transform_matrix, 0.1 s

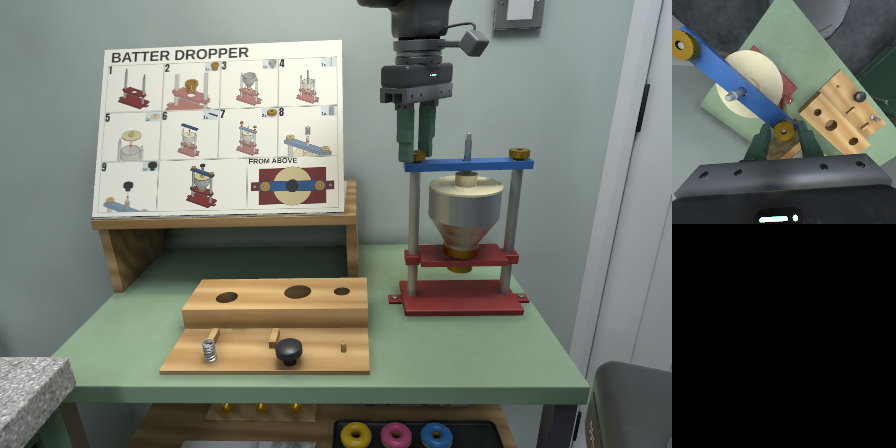R 398 -376 253, 0 0 -100, 36 93 0, 38. Camera 246 261 392, 38 -85 -36, -92 -40 -4
matrix: -0.934 0.359 0.001 0.398 0.359 0.934 0.004 -0.376 0.000 0.004 -1.000 0.253; gripper: 0.038

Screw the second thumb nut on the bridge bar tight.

matrix: -0.986 0.165 0.000 0.398 0.165 0.986 0.005 -0.376 0.001 0.005 -1.000 0.253
